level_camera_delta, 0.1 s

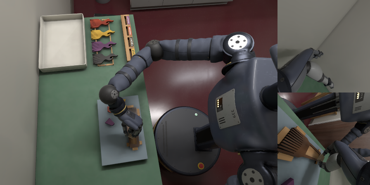R 22 825 118, -9 80 -60, 99 0 -14, 10, tips 15 29 124, 15 64 125, 7 45 63, -10 42 56, -22 42 51. L -34 558 -153, -93 19 32, 34 8 94, 96, tips 15 12 123, 21 -106 124, 4 -106 125, -13 -107 122, -28 -104 102. Base. Camera 906, 6 93 35, 100 -7 0

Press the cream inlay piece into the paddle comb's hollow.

R509505499501476500490t501518494i503482494m500500500r500500500l501500500 L500500500 B500500500
